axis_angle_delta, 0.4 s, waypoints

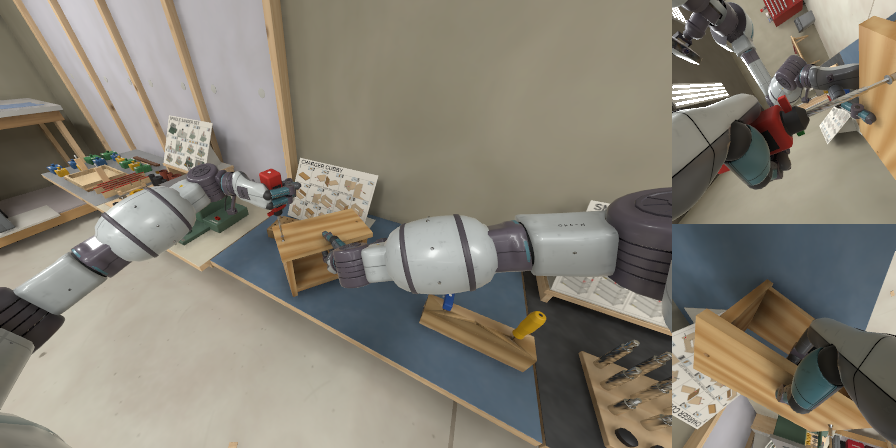R 720 227 968, 75 67 1, 1 0 -100, 11, tips 18 41 152, 25 72 154, 6 73 154. L 705 302 1148, 71 -70 -4, 70 71 -11, 0, tips 13 -56 140, 27 -38 131, 8 -44 97. Base. Head 18 37. Camera 203 27 1448, 76 25 -60, 31 -95 0

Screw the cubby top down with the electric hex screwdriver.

right position: 0.0 0.2 0.1; rotation: -0.37 -0.83 0.42 0.4; gripper: 0.0; thumb: -0.3 3.6 -1.6; index: 0.4 -2.7 -1.2; middle: 0.1 -1.3 -0.6
left position: -0.1 0.0 -0.2; rotation: -0.34 0.46 -0.82 0.9; thumb: 0.5 -1.9 -0.8; index: -0.1 0.3 -0.3; middle: 0.1 0.5 -0.5
base: 0.0 0.0 0.0
